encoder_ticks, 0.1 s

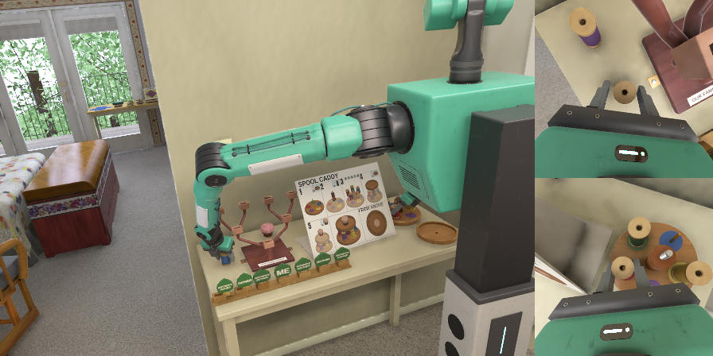R joints 18 34 -52 106 -155 55 16, 524 -102 58, 46 35 -81, 62 -79 1, 33. L joints 64 77 -119 74 -32 22 -79, 463 639 30, 38 -22 -90, -51 -86 0, 51. Torso joints 786. Base. Camera -795 675 849, 91 -17 -38, -21 -97 -9
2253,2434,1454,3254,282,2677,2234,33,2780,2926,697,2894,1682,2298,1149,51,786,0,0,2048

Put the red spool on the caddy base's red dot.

2257,2432,1452,3251,287,2685,2233,44,2770,2927,707,2892,1696,2298,1134,11,786,0,0,2048
